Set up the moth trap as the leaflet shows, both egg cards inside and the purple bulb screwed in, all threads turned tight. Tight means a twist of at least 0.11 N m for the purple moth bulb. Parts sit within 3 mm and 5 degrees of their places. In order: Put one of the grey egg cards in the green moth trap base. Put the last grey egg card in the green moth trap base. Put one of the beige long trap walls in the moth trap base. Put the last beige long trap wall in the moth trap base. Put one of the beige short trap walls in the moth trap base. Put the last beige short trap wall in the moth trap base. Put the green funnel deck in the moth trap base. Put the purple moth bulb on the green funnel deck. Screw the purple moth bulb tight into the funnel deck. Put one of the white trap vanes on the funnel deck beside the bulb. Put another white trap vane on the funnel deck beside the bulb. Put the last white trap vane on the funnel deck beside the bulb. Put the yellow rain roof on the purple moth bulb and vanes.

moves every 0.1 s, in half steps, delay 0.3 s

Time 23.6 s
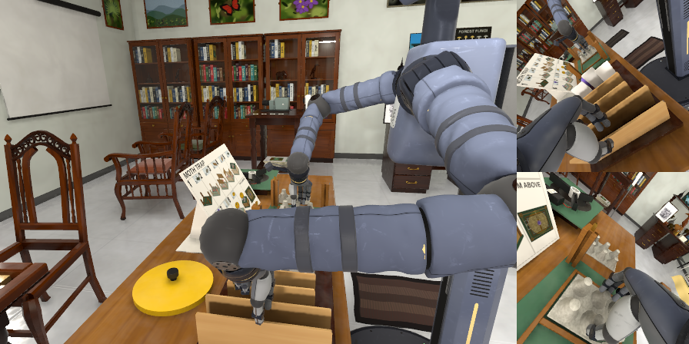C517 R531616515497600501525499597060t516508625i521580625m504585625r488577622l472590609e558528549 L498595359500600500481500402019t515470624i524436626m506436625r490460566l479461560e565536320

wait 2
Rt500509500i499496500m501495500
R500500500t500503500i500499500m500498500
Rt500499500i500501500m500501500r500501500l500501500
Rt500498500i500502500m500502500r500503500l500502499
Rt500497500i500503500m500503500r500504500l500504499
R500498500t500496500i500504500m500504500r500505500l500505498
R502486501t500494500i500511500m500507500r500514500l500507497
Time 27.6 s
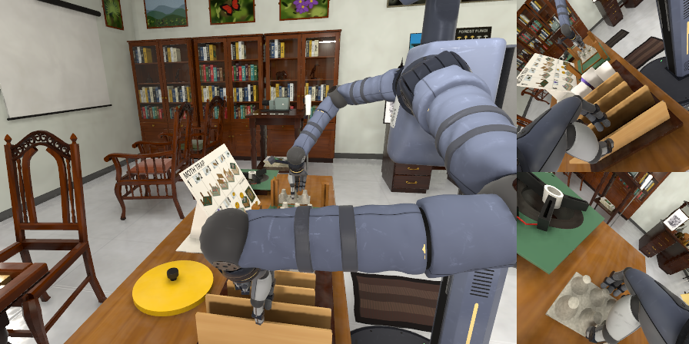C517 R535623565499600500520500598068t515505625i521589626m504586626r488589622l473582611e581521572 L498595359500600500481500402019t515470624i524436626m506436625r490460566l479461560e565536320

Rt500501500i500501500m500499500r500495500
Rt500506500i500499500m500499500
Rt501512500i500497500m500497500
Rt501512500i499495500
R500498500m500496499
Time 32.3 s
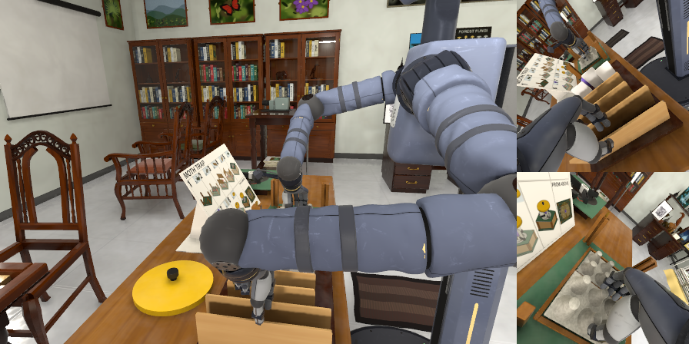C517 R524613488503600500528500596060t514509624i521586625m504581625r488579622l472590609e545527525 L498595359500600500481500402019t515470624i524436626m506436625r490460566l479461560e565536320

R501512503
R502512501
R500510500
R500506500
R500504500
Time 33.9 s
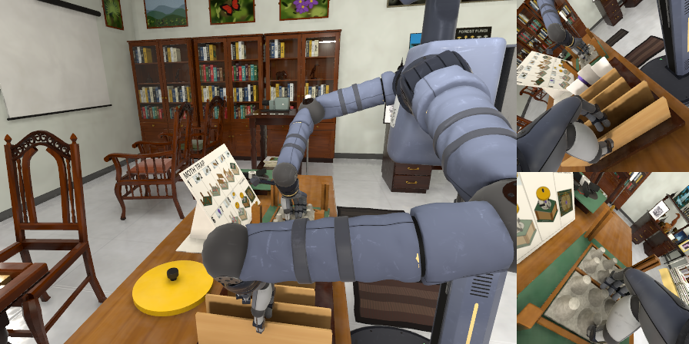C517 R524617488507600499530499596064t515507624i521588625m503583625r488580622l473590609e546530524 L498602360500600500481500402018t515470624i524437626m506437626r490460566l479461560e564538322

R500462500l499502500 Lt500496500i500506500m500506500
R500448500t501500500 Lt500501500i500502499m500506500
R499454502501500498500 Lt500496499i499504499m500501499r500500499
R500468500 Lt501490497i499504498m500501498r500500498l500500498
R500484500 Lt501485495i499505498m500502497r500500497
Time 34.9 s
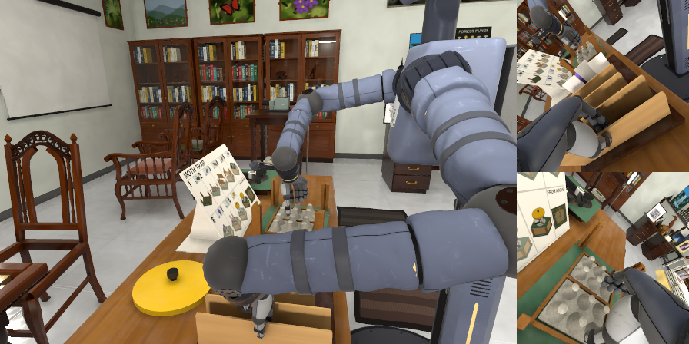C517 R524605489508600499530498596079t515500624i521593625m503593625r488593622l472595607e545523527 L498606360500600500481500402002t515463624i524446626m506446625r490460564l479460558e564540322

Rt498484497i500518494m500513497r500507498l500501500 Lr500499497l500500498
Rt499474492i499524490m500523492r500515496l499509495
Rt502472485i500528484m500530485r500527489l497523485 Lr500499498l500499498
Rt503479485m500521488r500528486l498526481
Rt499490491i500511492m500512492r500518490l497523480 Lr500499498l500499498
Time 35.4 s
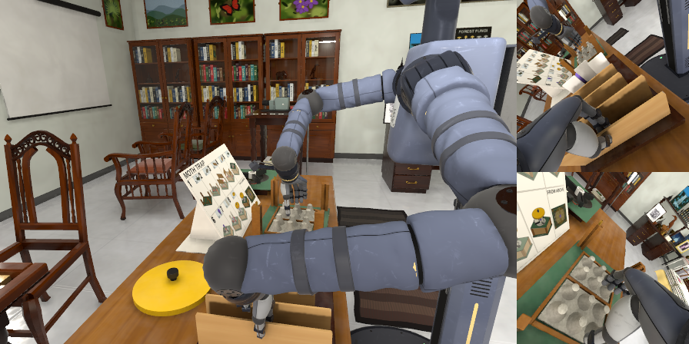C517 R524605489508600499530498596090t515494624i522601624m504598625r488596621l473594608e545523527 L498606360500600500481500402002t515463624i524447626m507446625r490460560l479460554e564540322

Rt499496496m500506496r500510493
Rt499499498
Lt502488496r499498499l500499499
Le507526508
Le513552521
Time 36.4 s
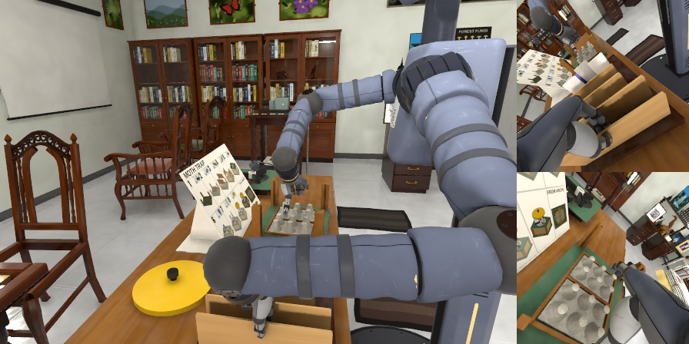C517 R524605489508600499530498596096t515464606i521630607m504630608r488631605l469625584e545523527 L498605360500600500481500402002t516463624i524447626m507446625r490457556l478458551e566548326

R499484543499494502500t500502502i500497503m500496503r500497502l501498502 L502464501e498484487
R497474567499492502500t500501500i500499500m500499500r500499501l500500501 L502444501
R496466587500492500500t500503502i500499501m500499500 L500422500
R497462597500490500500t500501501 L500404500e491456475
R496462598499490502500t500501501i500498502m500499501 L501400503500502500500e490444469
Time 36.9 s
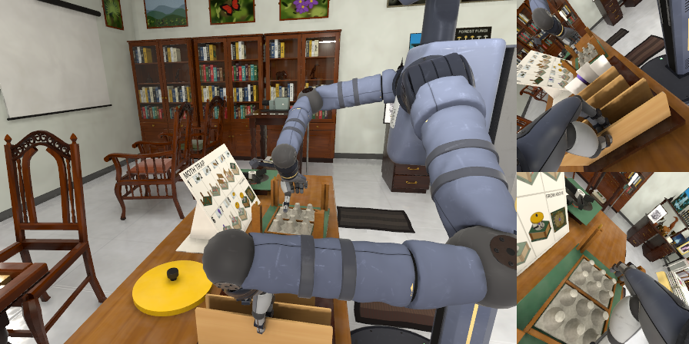C517 R524603493507600499528499596096t515466609i521628608m504629610r488626608l471621587e546521531 L498602360500600500481500402002t516463624i524447626m507446625r490457556l478458551e567555330

R495462596499490502500i500498502m500498502 L504402509e487440470
R497462597500490500500t500501501i500499500m500501500 L508414518500506500500e487442474
R496464598502490501500t500505503i500498501m500499500 L515432536500512500500
R493468599501488503500t499500500i500500501m501500500 L523452554501520498500
R489474599499488502500t500502501i500499501m500499501 L529470571501526498500
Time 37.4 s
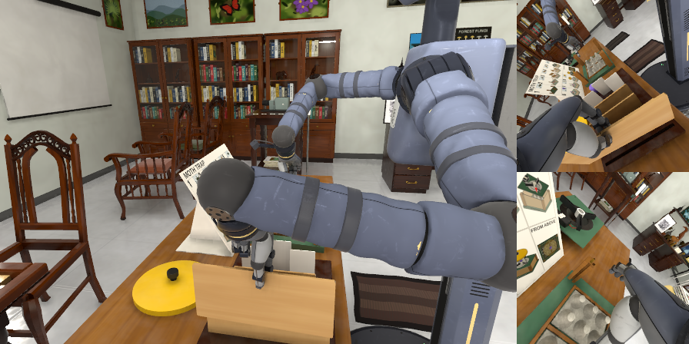C517 R522593518506600499519500598096t515468610i521626610m504627611r488626609l470621588e556509551 L498577361499600500480500402002t515463624i524447626m507446625r490457556l478458551e565544324

R485482601500488500500t500504503i500497502m500498502 L533486585500530500500
R482490602502488501500t500498499i501500500m500499502 L537494594500532500500
R483496593501488503500t500499500i500499501m500500499 L536498588501530498500e458450497
R483500575501488503500t500496497i500502499m500500501 L530500574501526498500e459454500
R485500565501490503500 L525500562502522501500e460460506
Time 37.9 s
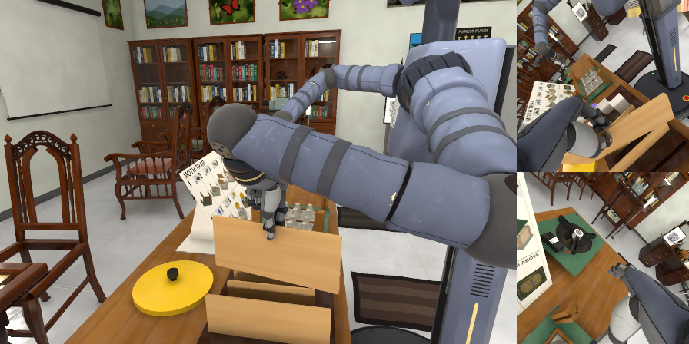C517 R520585546505600499508501600096t515472613i521624612m504626611r488626609l470621588e570501566 L505566377499600500461499408002t515463624i524447626m507446625r490457556l478458551e559535322

R483498559501492503500t500498499m500499501 L524500556502520501500e460472510
R481498556501490503500e514496508 L524500556503520499500e462520523
R481500556501490503500e511496506 L523500558503520499500e464566537
R478502556499490502500 L520500559502520501500e460564544
R471512561499488502500 L526500569502524501500e450562557
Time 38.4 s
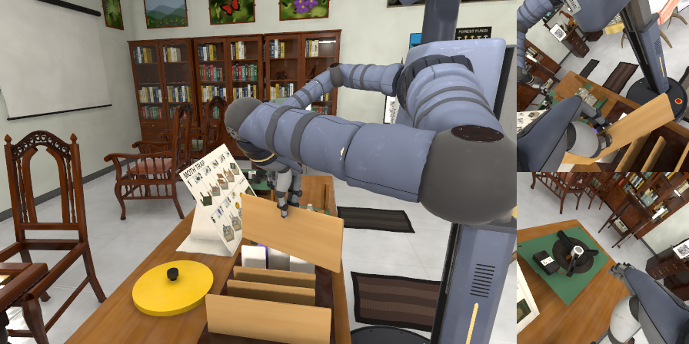C517 R515585567504600500497501600096t515469611i521625611m504626613r488626609l470621588e579500571 L513565396500600499440499420002t515463624i524447626m507446625r490457556l478458551e548524322

R461524570501484503500 L535500586502530501500
R452540570501482503500 L540500597500534500500
R445556563501482503500 L541498600500534500500e430546603
R444564556501482503500 L540498597500534500500e431522599
R448562549500482504500 L541498596501534498500e433506600
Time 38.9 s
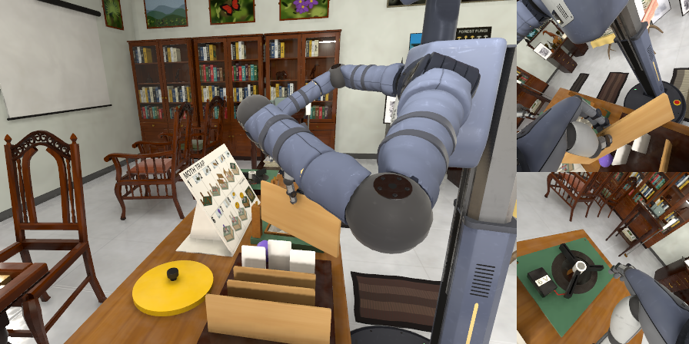C517 R507587583503600499485501599096t515468611i521625611m504625613r488626609l470621588e580502572 L520566415500600500423500436002t515463624i524447626m507446625r490457556l478458551e535542337

R459550537500486504500 L541500596503534499500e438494603
R473534524501492503500 L541500596503532499500e449496609
R484516512501496503500 L540500593503532499500e460498613
R494506503 L538502588502532501500e467488610
L536504584502530501500t503487496i498507498e478486607
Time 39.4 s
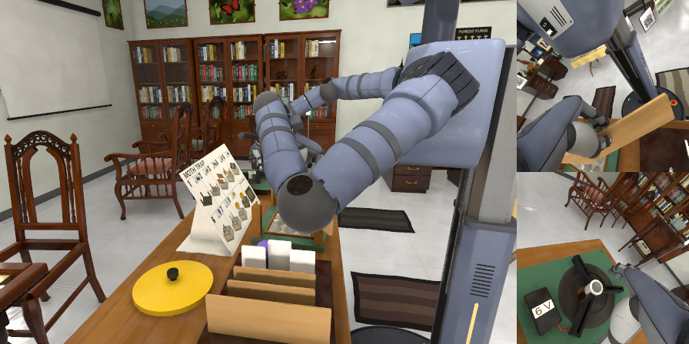C517 R493603598501600499470501595096t515468611i521625611m504625613r488626609l470621588e571515566 L531566442500600500407500464002t515463624i524447626m507446625r490457556l478458551e516548366

L535504581501528498500e488488605
L535506581501528498500e490476602
L533506580502528501500e493468599
L533506580502528501500e495454596
L534506578503528499500e501448594
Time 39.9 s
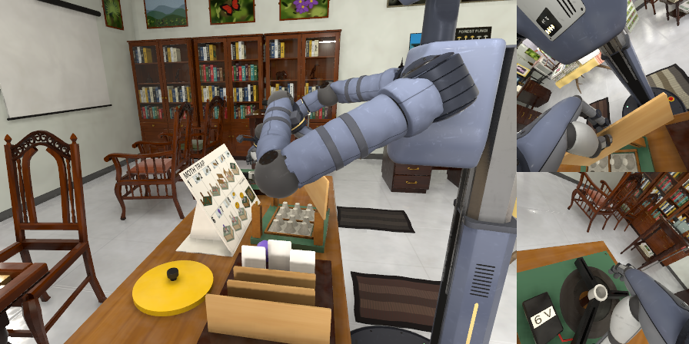C517 R491605600500600499468501595096t515468611i521625611m504625613r488626609l470621588e570518564 L541567466500600500400500493002t516463624i524447626m507446625r490457556l478458551e507545396

L530504569503524499500e510462585
L525504557502520501500
L516502541502516501500
L512502525500510500500
L505500512
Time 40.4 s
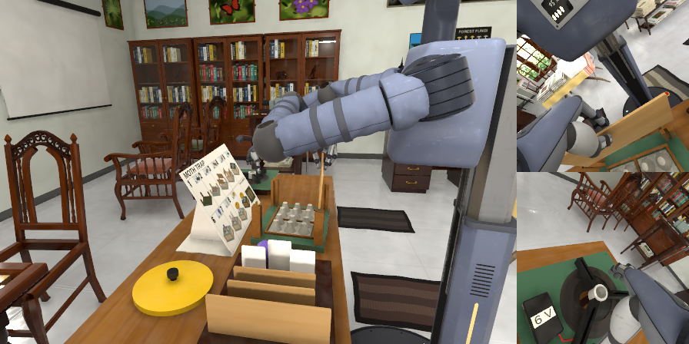C517 R491605600500600499468501595096t515468611i521625611m504625613r488626609l470621588e570518564 L549569486500600500402500517002t516463624i524447626m507446625r490457556l478458551e507534422

hold
hold
L497504501498498492500
L496510503492498486500
L496514503492498489500
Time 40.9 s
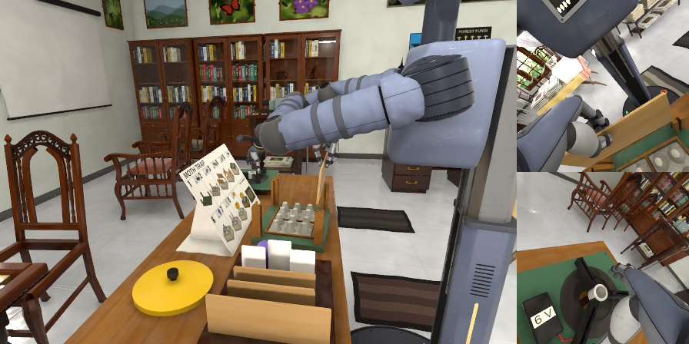C517 R491605600500600499468501595096t515468611i521625611m504625613r488626609l470621588e570518564 L553569494500600500404500527002t516463624i524447626m507446625r490457556l478458551e510533431

L497514501
hold
L501502498500500500500
hold
hold
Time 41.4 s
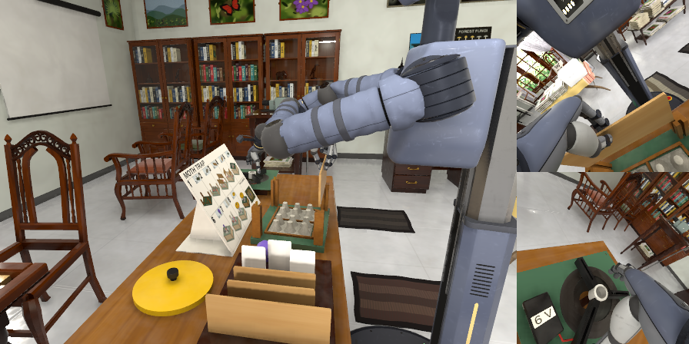C517 R491605600500600499468501595096t515468611i521625611m504625613r488626609l470621588e570518564 L552572495507600496404508526002t516463624i524447626m507446625r490457556l478458551e512536431

hold
L499500502498500499500e498490504
L499502502e495482504
L499504502e496486503
L500508500e496490500
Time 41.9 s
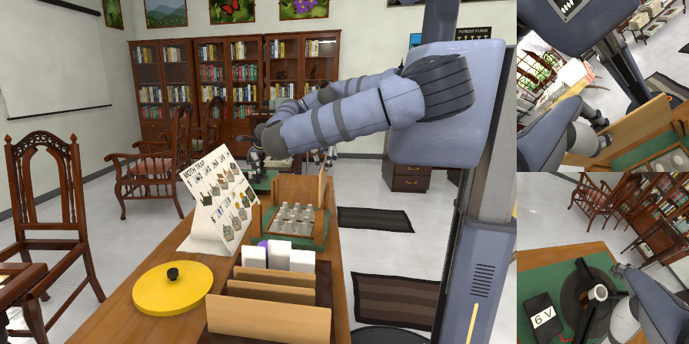C517 R491605600500600499468501595096t515468611i521625611m504625613r488626609l470621588e570518564 L552572495507600496404508526002t516463624i524447626m507446625r490457556l478458551e512536431

L500510500500498500500
L500508500
L500508500
L501508498
L500508500
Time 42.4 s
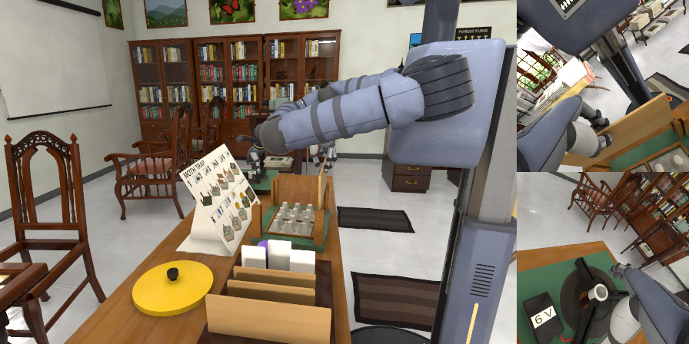C517 R491605600500600499468501595096t515468611i521625611m504625613r488626609l470621588e570518564 L552574495508600495404509525002t516463624i524447626m507446625r490457556l478458551e511533431

L502508501
hold
L499498502
Lt500488496i498508497
L501498503
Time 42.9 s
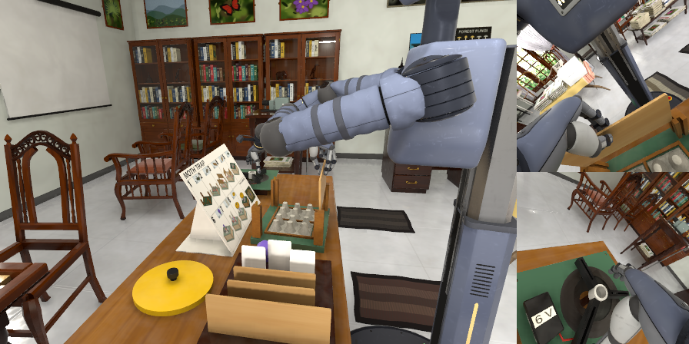C517 R491605599500600499468501595096t515468611i521625611m504625613r488626609l470621588e570518564 L552576495508600495404509525002t517463624i524447626m507446625r490457556l478458551e511534431

L502500501
hold
hold
L504498505496502503500
L506496506494502506500e502480517
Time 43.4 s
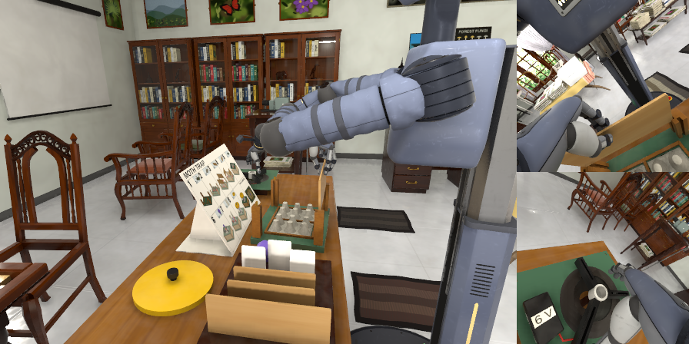C517 R491605599500600499468501595096t515468611i521625611m504625613r488626609l470621588e570518564 L552576495508600495404509525002t517463624i525447626m507446625r490457556l478458551e511534431

Le499480513
L503500504499500502500
hold
hold
L501506503
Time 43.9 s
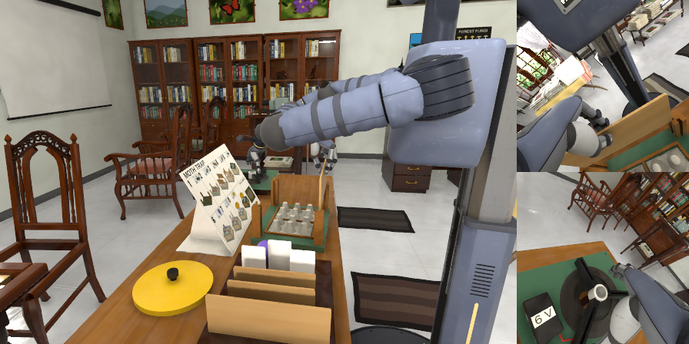C517 R491605600500600499468501595096t515468611i521625611m504625613r488626609l470621588e570518564 L552575495505600492404507525002t517463624i525447626m507446625r490457556l478458551e511532433

L501514503t499488496m499504498e499496502
L500524504498500499500e502498505
L500530504
L500538504
L500544504
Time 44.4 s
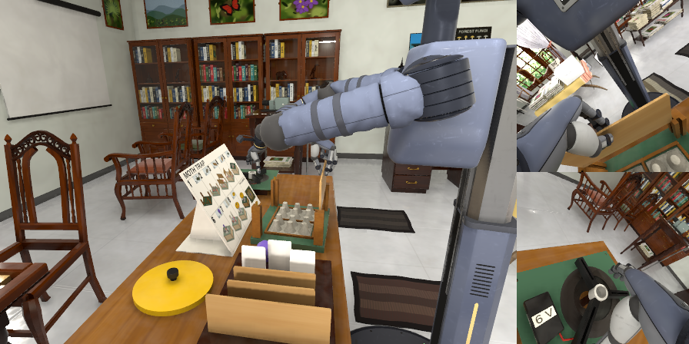C517 R491605599500600499468501595096t515468611i521625611m504625613r488626609l470621588e570518564 L552577495505600492404507525002t518463624i525447626m507446625r490457556l478458551e511531433

L503550504
L499556502499502502500
L497576501m500505498
L493594501492498502500
L494504511498500499500t500484495m500502499
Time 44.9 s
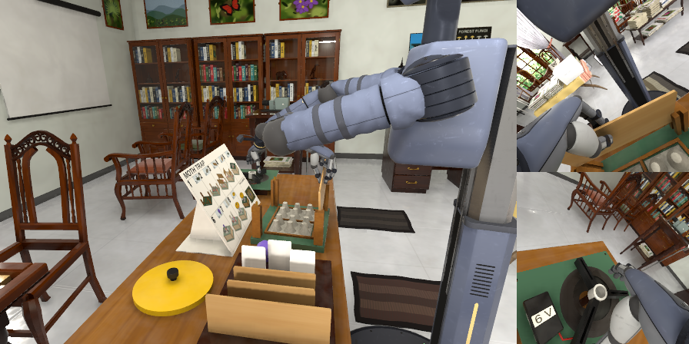C517 R491604599500600500468500595096t515468611i521625611m504625613r488626609l470621588e570518564 L553584496506600493404508526002t516464625i524448626m506447625r490457554l478458550e512535433

hold
hold
hold
L500508504
L498506504
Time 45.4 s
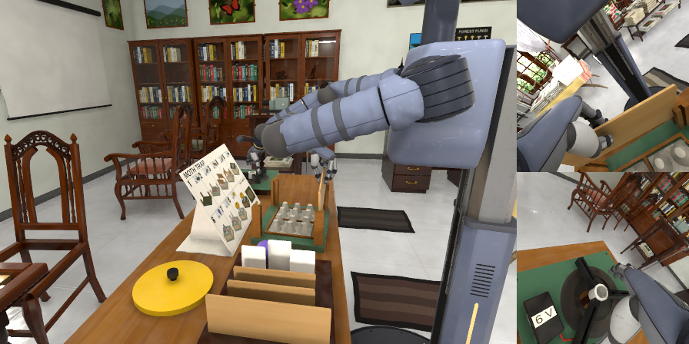C517 R491605599500600499468501595096t515468611i521625611m504625613r488626609l470621588e570518564 L553584496506600498404506529002t517464625i524448626m507448625r490457554l478458550e512536432

hold
L499504502
L500502500
L498502499
L499500502493500501500
L501498507489500503500
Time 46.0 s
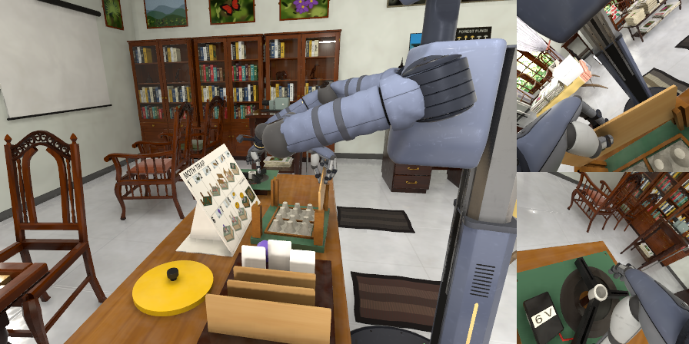C517 R491605599500600499468501595096t515468611i521625611m504625613r488626609l470621588e570518564 L553584496506600497404507528002t517464625i524448626m506448625r490457554l478458550e512536432

L504498514483500506500
L505496519480500507500
L505498519481500505500
L505500516484500505500
L502502513489498503500
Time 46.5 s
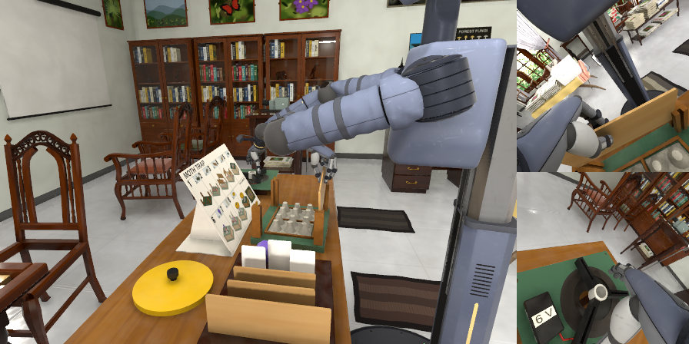C517 R491605599500600500468500595096t515468611i521625611m504625613r488626609l470621588e570518564 L553584497504599491404506528002t516465625i524448626m506448625r490456555l478458550e514534436

hold
hold
L500502512492500502500
L503502515485500506500
L505502521480498507500
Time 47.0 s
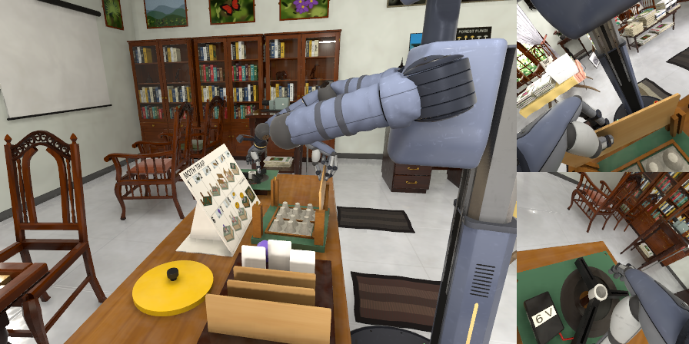C517 R491605599500600500468500595096t515468611i521625611m504625613r488626609l470621588e570518564 L554583498501598482404506528002t517465625i524448626m506448624r490456555l478458550e517533442

L505502523478498506500e536484547
L502502522481498505500
L498504517484498505500
L496506511488498505500
hold
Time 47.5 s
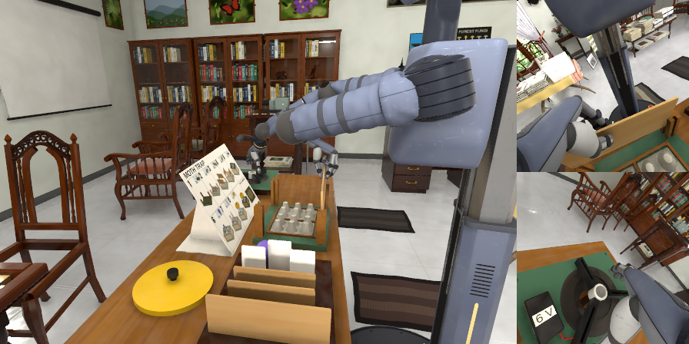C517 R491604599500600500468500595096t515468611i521625611m504625613r488626609l470621588e570518564 L555582500497596472404505528002t517464625i524448626m506448625r490456555l478458550e522530449

hold
hold
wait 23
L498502504500500500500
hold
Lt501488496i497509496
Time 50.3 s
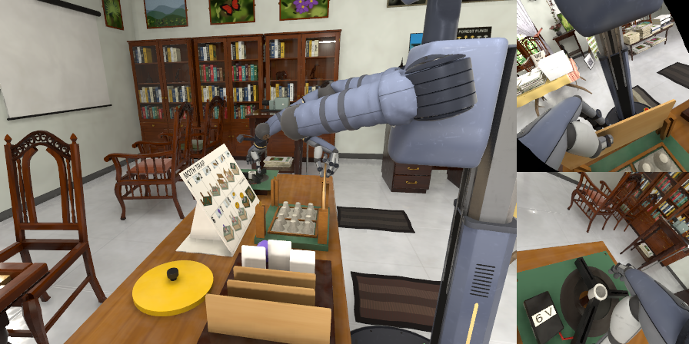C517 R491604599500600500468500595096t515468611i521625611m504625613r488626609l470621588e569518564 L556581502494594467404504528002t517464625i524447626m506448625r490456555l478458550e524529452

hold
L500500500500500500500
hold
L499500502
hold
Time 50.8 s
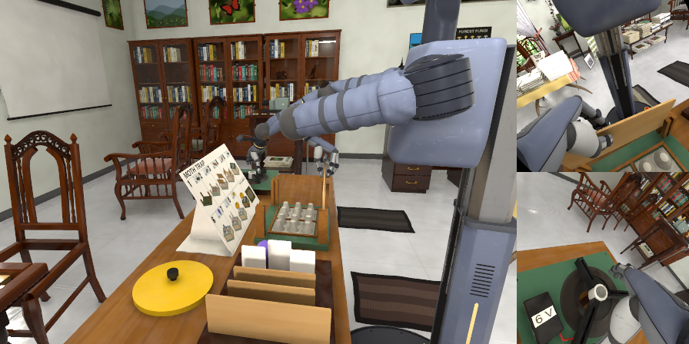C517 R491605599500600499468501595096t515468611i521625611m504625613r488626609l470621588e569518564 L556581502494595469404504528002t517464625i524447626m507447625r490456555l478458550e524529452

hold
L500500500500500500500
hold
hold
hold
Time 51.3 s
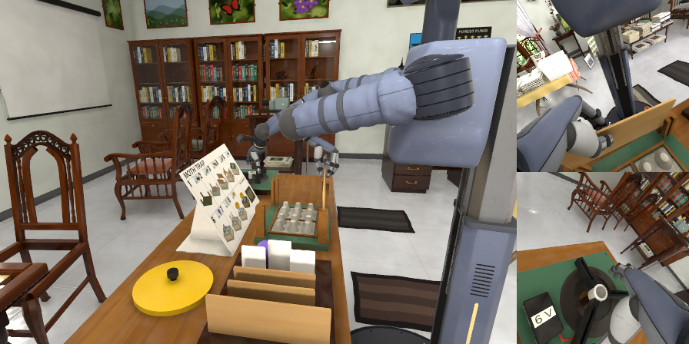C517 R491605599500600499468501595096t515468611i521625611m504625613r488626609l470621588e569518564 L556581502495595469404504528002t517464625i524447626m506448625r490457555l478458550e523529451

Lt500493498i499505498m500502499
Lt500499500i500501500m500501500
Lt500501500i500499500m500499500
Lt500502500i500498500m500497500
Lt500503500i500496500m500496500
Lt500506500i499491500m500493500r500501501l500501501
Lt499505499i500491499m500492500r500501502l501503503
Lt499502499r500502506l500501504
Li500498500l501502504
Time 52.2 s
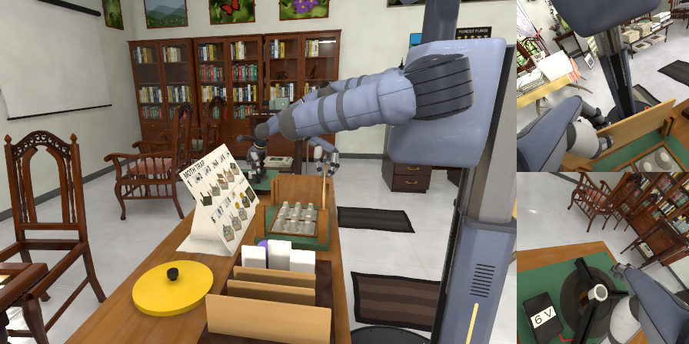C517 R491605600500600499468501595096t515468611i521625611m504625613r488626609l470621588e569518564 L556581502495595469404504528007t517467625i524445626m507445625r490457555l478458550e523529451

Lr500502510l501501505
L498506499t499500500r500501509
L494510499500496500500r500500509l500499503
L489514494505494498500r500500508l501500502
L491514484515496497500r500499508
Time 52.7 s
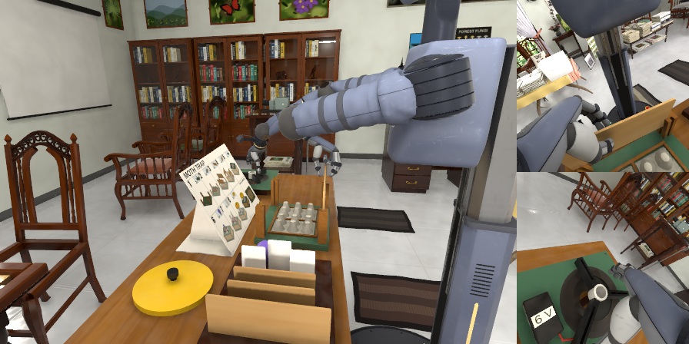C517 R491605599500600499468501595096t515468611i521625611m504625613r488626609l470621588e569518564 L556580502495595470404504529019t516471624i524436626m507437625r490459560l478461556e523529451

L491512475523496495500r500499508
L490508472528494495500
L492504473531494494500
L496500475532496492500r500501502
L498496478529498493500r500502498e472512434
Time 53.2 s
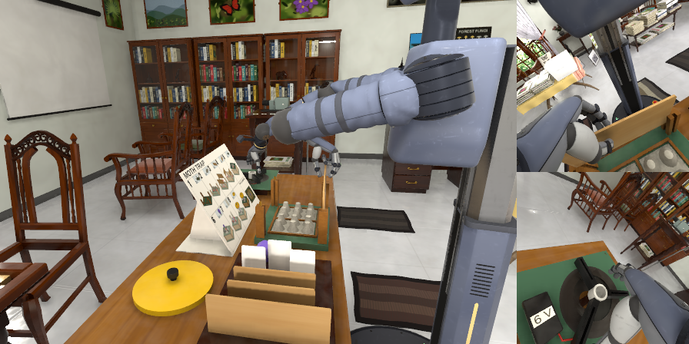C517 R491605600500600499468501595096t515468611i521625611m504625613r488626609l470621588e569518564 L555581500498598482403503526019t515471624i523436626m507437625r490460568l479461559e517531443

L497498485523498496500r500502496
L499498490514498499500
L500500496505498498500
Lr500500499
Lr500499499
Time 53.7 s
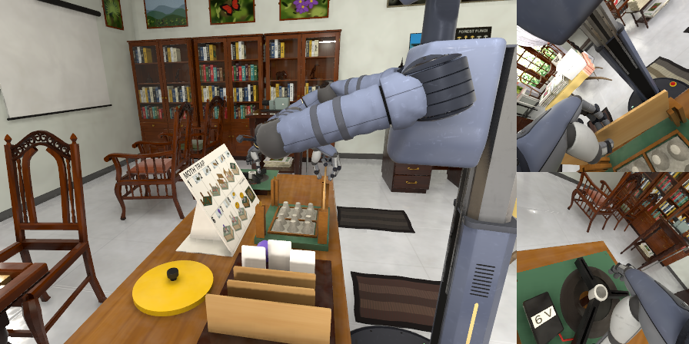C517 R491605599500600499468501595096t515468611i521625611m504625613r488626609l470621588e569518564 L553581495503599510403501523019t515471624i523436626m507437625r490461570l479461559e509535425

hold
L500498496503500499500t500496501i500506500m500504501r500499498
L500498491505502498500
L501500489505502498500t500495500i500506500m500505500r500499499
Lt500493500i500506500m500506500
